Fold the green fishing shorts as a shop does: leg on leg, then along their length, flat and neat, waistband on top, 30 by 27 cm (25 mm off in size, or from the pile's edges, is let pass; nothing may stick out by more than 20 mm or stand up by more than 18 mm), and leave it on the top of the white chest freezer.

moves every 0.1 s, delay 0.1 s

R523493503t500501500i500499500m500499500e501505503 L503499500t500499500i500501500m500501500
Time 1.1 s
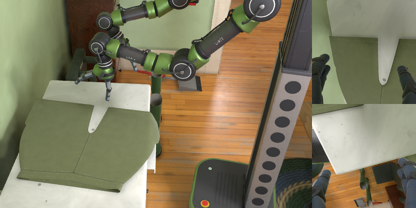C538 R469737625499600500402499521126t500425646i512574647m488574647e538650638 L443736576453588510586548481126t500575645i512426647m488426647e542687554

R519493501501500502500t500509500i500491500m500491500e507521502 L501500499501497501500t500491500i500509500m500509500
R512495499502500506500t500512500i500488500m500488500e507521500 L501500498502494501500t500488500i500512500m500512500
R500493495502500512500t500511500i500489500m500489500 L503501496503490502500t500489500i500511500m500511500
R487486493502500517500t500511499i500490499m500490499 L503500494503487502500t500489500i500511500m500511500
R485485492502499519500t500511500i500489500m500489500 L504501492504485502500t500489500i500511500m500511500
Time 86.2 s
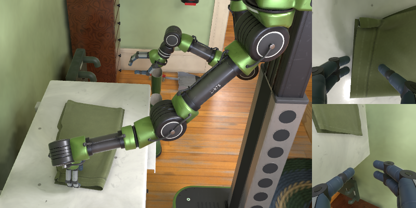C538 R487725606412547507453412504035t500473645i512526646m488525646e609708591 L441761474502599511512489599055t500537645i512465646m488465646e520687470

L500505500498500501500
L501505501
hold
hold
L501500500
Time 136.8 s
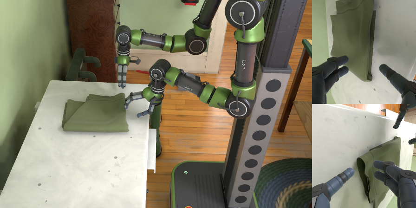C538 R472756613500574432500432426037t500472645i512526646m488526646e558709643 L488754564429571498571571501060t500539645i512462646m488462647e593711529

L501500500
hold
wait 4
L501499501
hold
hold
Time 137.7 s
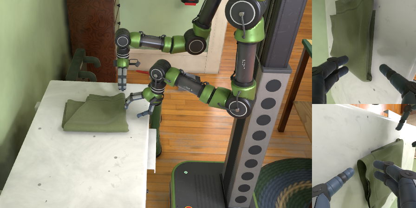C538 R472758612502574433502433426037t500472645i512526646m488526646e557709643 L488754564429571498571571502060t500539645i512462646m488462647e593711529

hold
R500501497 L500500501
R499503493 L498501501
R499504490 L497502502
R499504489500500501500 L496502502
R499503490 L496502502
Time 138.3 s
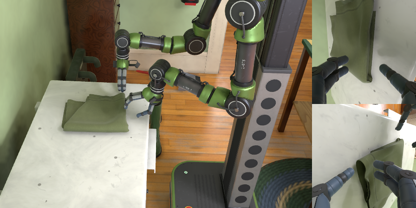C538 R471759610502574433502433426037t500472645i512526646m488526646e557709642 L487754564429571498571571501060t500539645i512462646m488462647e592712529

R499502490 L497501503
R499501490 L497501503
R499501490 L497501503
R500500490 L496501502
R500500491 L496501502
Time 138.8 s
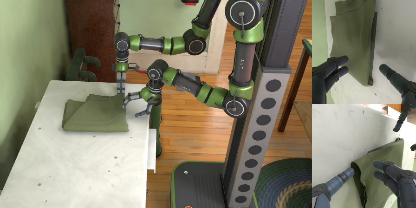C538 R471760606502574433502433426037t500472645i512526646m488526646e556709641 L485755565429571498571571501060t500539645i512462646m488462647e590712530

R500500491 L496502502
R500500491 L497502503
R501499491 L497502503
R501499491 L497501503501500501500
R501499491 L496501502
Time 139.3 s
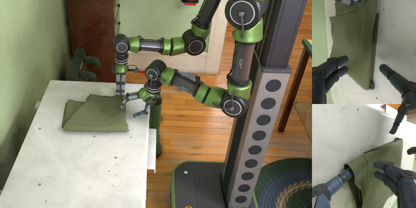C538 R470760602502574433502433426037t500472645i512526646m488526646e555708640 L483756566429571498571571501060t500539645i512462646m488462647e588712531

R501500491 L496501502
R501500491 L496501502500500500500
R501500492 L497501502
R501499495 L498501502
hold
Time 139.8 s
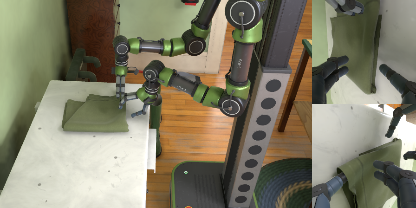C538 R471760598502574433502433426037t500472645i512526646m488526646e555708639 L481757567429570499570571502060t500539645i512462646m488462647e587712532

hold
hold
Rt500503500i500497500m500496500
R501499501t500504500i500496500m500495500
R501499502
Rt500504500i500496500m500495500
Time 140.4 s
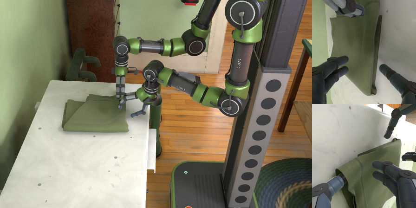C538 R471760597501574433502433426031t500475645i512523646m488523646e555708639 L481757568429570499570571502060t500539645i512462646m488462647e586712532

R501500502t500504500i500496500m500495500
R501500502
R501500502t500504500i500496500m500495500
R501499502t500504500i500496500m500495500
R501499502
